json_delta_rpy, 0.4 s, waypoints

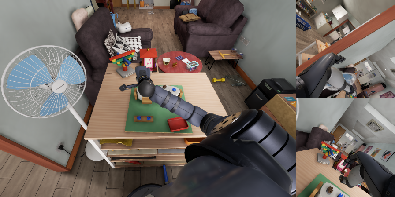R 602 -352 1003, 53 -27 -81, 71 -39 59, 32, tips 15 23 124, 24 70 126, 6 70 125, -10 40 67, -21 39 60. L 459 419 1293, 52 -84 13, -85 -52 3, 96, tips 15 12 123, 21 -106 124, 4 -106 125, -13 -107 122, -28 -104 102. Base. Head -37 49. Camera 112 -47 1467, 53 -40 -75, -60 -80 0

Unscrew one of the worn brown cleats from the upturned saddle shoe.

{"right": {"position": {"x": 3.1, "y": -15.7, "z": -45.7}, "rotation": {"roll": 12.6, "pitch": 21.3, "yaw": -4.7}, "thumb": {"thumb_x": 0.1, "thumb_y": -0.8, "thumb_z": 0.1}, "index": {"index_x": 0.1, "index_y": -0.3, "index_z": 0.1}, "middle": {"middle_x": 0.0, "middle_y": -0.5, "middle_z": -0.4}, "ring": {"ring_x": -0.1, "ring_y": 0.0, "ring_z": 0.2}, "little": {"little_x": 0.3, "little_y": -0.1, "little_z": -0.6}}, "left": {"position": {"x": 0.1, "y": -0.1, "z": -0.1}}, "head": {"pan": 0.1, "tilt": 0.0}}
